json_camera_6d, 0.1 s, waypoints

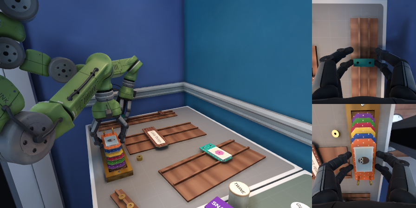R -160 127 672, 6 95 29, -93 16 -33, 57, tips 18 -37 147, 18 36 146, -18 36 146, -18 -37 146. L -178 55 949, -27 94 19, -34 -28 90, 51, tips 18 33 146, 18 -33 146, -18 -34 147, -18 35 147. Base. Camera 386, -5 -95 -31
{"right": {"position": [-0.160, 0.127, 0.672], "rotation": [0.366, 0.250, -0.896, -0.928, 0.161, -0.335], "gripper": 0.057, "thumb": [0.018, -0.037, 0.147], "index": [0.018, 0.036, 0.146], "middle": [-0.018, 0.036, 0.146], "ring": [-0.018, -0.037, 0.146]}, "left": {"position": [-0.178, 0.055, 0.949], "rotation": [-0.901, -0.178, -0.396, -0.339, -0.279, 0.898], "gripper": 0.051, "thumb": [0.018, 0.033, 0.146], "index": [0.018, -0.033, 0.146], "middle": [-0.018, -0.034, 0.147], "ring": [-0.018, 0.035, 0.147]}, "base": [0.000, 0.000, 0.000]}

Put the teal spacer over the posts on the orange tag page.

{"right": {"position": [-0.160, 0.127, 0.672], "rotation": [0.367, 0.252, -0.895, -0.928, 0.162, -0.335], "gripper": 0.065, "thumb": [0.018, -0.041, 0.147], "index": [0.018, 0.039, 0.146], "middle": [-0.018, 0.040, 0.146], "ring": [-0.018, -0.041, 0.146]}, "left": {"position": [-0.178, 0.055, 0.918], "rotation": [-0.824, -0.133, -0.551, -0.512, -0.244, 0.824], "gripper": 0.051, "thumb": [0.018, 0.034, 0.146], "index": [0.018, -0.034, 0.146], "middle": [-0.018, -0.030, 0.147], "ring": [-0.018, 0.031, 0.146]}, "base": [0.000, 0.000, -0.001]}
